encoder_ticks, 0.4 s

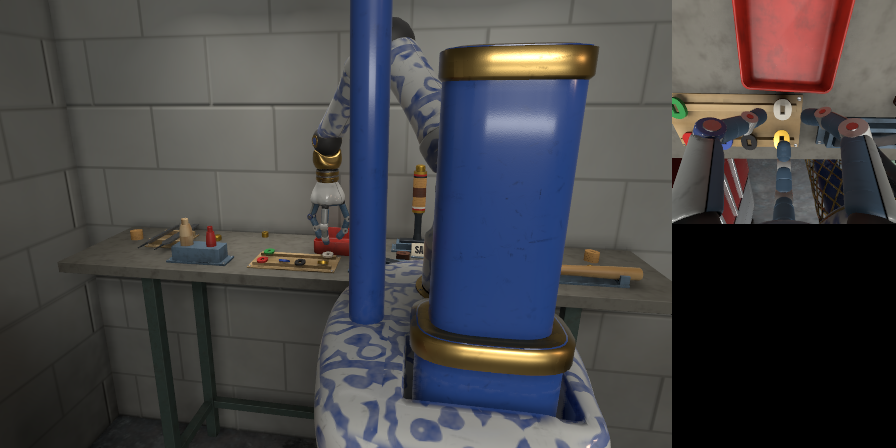R joints -37 40 2 95 -2 45 159, 455 308 70, 1 0 -100, -48 -87 0, 44, tips 0 -31 146, 26 15 146, -26 15 147. Torso joints 526. Base. Camera -646 91 431, 94 17 -28, 17 -98 -1
1627,2500,2067,3127,2024,2561,3854,44,0,-31,146,26,15,146,-26,15,147,526,0,0,2048

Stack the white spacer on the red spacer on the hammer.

1621,2551,2060,3123,2028,2514,3858,45,0,-31,146,26,15,146,-26,15,147,526,0,0,2048
